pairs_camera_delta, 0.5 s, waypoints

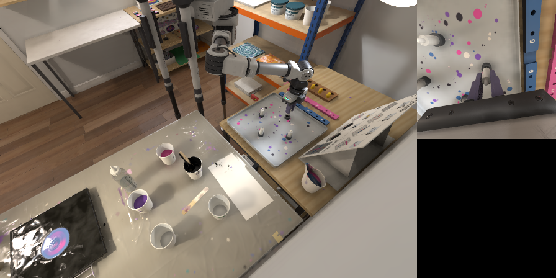R 414 -148 961, 9 60 80, 82 -50 28, 17. Base. Camera 774, -9 -60 -79

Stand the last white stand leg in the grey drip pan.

position x=+2 y=+8 z=+10 grip=-17 | base forward=+0 left=+0 turn_left=+0.0
